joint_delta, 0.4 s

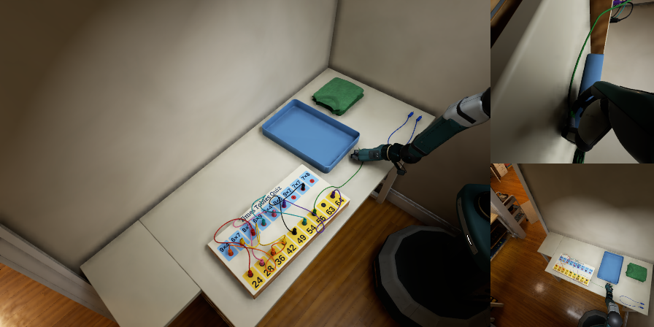R joints 32 25 138 -41 -62, 469 -284 2, 16 -73 -67, 98 22 0, 1, tips 17 34 106, 19 58 107, 6 43 66. Torso joints 486. Base. Camera 760 633 1098, 14 -59 -79, -99 -13 -8

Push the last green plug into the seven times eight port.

R501449502549501499t502517490i502484490m500501497 B500500500
